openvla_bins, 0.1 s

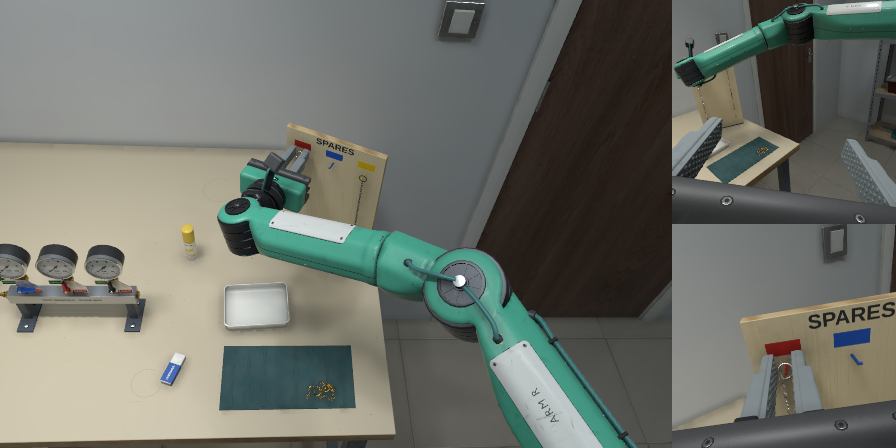R -69 -125 1055, 35 -62 70, 93 32 -18, 14. L -234 376 553, 68 -46 57, 66 72 -22, 110. Camera 1034, 9 -65 -75

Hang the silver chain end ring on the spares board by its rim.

128 128 128 128 128 128 30 128 128 128 128 128 128 255
